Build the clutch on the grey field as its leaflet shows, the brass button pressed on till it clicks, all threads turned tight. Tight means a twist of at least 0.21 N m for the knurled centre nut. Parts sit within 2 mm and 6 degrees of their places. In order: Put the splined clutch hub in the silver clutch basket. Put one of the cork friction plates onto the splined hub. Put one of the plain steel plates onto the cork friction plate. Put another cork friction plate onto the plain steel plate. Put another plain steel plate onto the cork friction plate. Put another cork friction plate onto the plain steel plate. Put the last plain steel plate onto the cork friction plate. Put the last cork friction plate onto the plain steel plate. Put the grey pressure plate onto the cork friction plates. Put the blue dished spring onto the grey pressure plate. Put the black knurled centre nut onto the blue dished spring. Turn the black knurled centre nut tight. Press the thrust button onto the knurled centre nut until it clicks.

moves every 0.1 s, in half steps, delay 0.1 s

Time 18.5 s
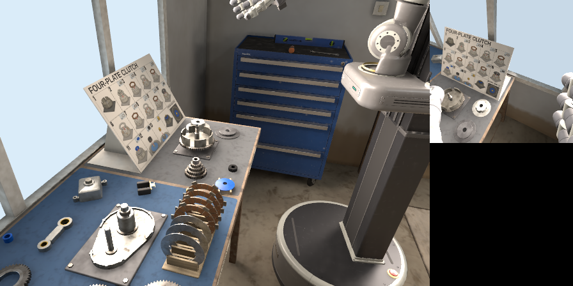C530 R527535550415550485482500598152t500408676i530590678m500590678r470590678e651449506

hold
Ri500503499r500503499
Ri500513494r500513494
Ri500520490r500520490
Ri500528482r500528482
Ri500522485r500522485
Ri500515489r500515489
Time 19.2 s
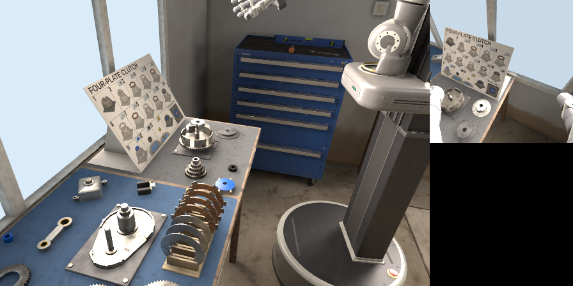C530 R527535550415550485482500598152t500407676i530614666m500590678r470614666e651449506

Ri500507494r500507494
hold
Rt500501500m500499500
R492516493t500509500m500491500
R481542485500502498500t500512500m500488500
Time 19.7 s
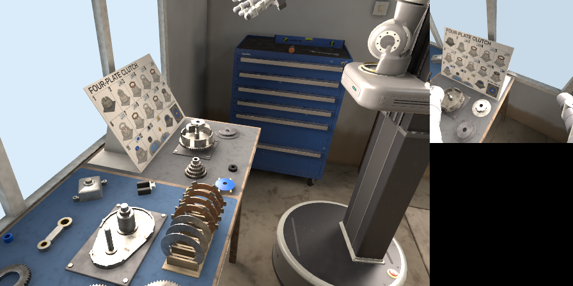C530 R527535550415550485482500598152t500408676i530621660m500589678r470621660e651449506

R473558480500504494500t500511500m500489500
R471560478501506490500t500509499m500490499
R472558476499508488500t500508499m500489499
R472558476499512486500t500507500m500489500
R472558476501512484500t500506500m500488500
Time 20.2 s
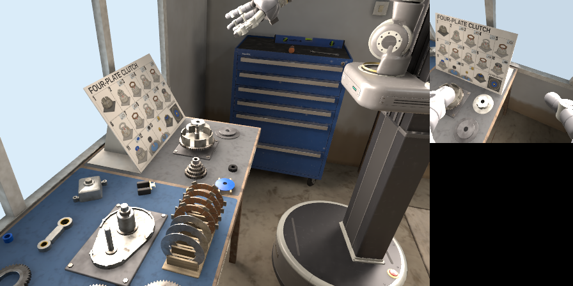C530 R519553544420559490489502599120t500425676i530621660m500568678r470621660e640450511

R474558476501512484500t500507500m500488500
R471558478501512484500t500508500m500488500
R471560478499512484500t500508500m500488500
R472560476499510484500t500509500m500489500
R472558476501510486500t500509500m500495500
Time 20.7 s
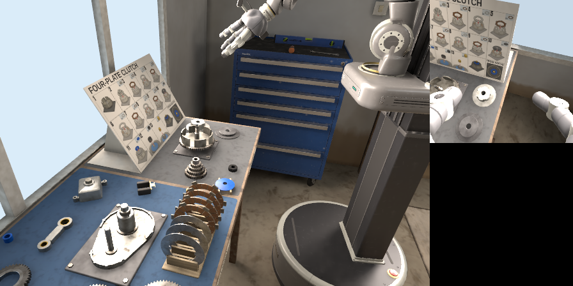C530 R512568538428569497499503600096t500434676i530621660m500553678r470621660e630451515

R472558476501512486500t500509500m500496500
R471558478501512484500t500510499
R471558478501510484500t500510500
R471558478499510484500t500503500
R471558478499512484500t500507500i500502498m500484498r500502498
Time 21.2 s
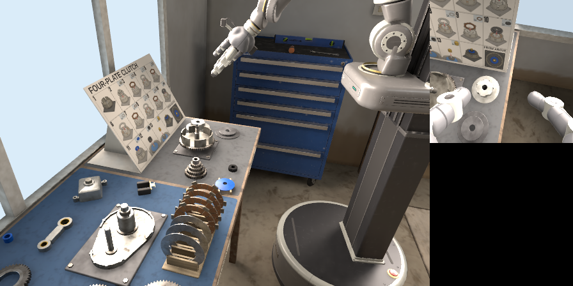C530 R503587531440580505511502599077t500447676i530621660m500547678r470621660e610458519

R471556480499512484500t500503500i500504496m500499500r500504496
R469558478501510484500t500510499i500503497m500489498r500503497
R469558478501510486500t500502500m500507501
R470558476499510486500i500503497r500503497
R472558476499510486500i500503497m500508501r500503497
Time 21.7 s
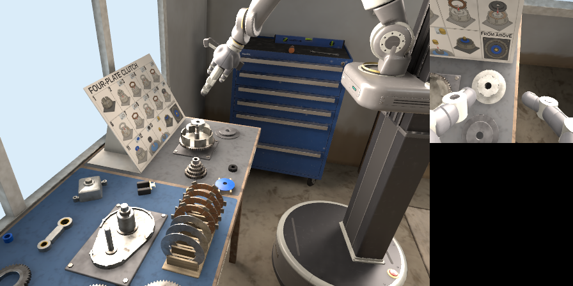C530 R495603525454588510522500598067t500452676i530619662m500543678r470619662e592468526

R473556482501508490500
R475552480500504494500i500503497r500503497
R481540483i500503497r500503497
R489526491i500503497r500503497
R494512498
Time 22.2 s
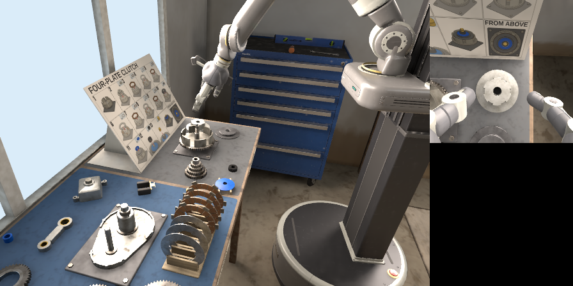C530 R489616521460591512526499597072t500452676i530616664m500546678r470616664e581477525

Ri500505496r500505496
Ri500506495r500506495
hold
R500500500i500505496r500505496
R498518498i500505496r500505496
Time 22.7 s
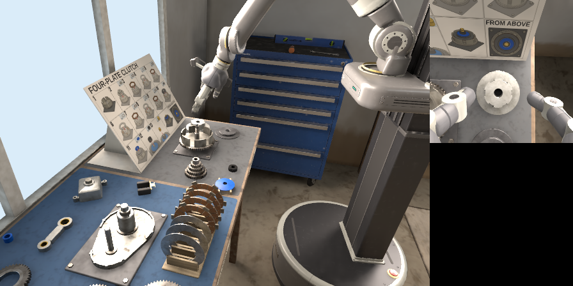C530 R489616520460591512526499597072t500452676i530619662m500546678r470619662e580478524

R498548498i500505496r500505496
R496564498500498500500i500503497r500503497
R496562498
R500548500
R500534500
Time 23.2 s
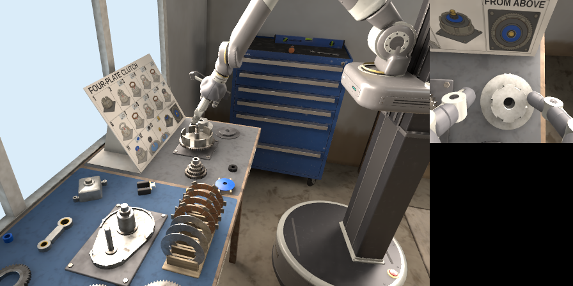C530 R488630520460591511525499597072t500452676i530624658m500546678r470624658e573485519

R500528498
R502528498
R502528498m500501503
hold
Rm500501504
